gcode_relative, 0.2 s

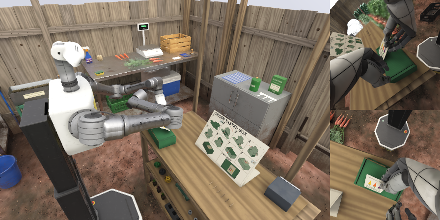R 507 84 1015, 77 -24 -59, -59 6 -80, 0, tips 17 43 134, 25 56 136, 7 54 134, -11 52 131. L 569 181 1016, 0 14 -99, 2 99 14, 16, tips 16 -34 134, 25 -67 135, 7 -67 135, -12 -67 131. Base. Camera 97 -836 1822, 37 73 -57, 89 -45 0

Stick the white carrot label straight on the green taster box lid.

T1 G91 G1 X0.5 Y0.5 Z-1.0
T2 G91 G1 X0.0 Y0.0 Z0.0 A0.0 B0.0 C0.0 S16.2
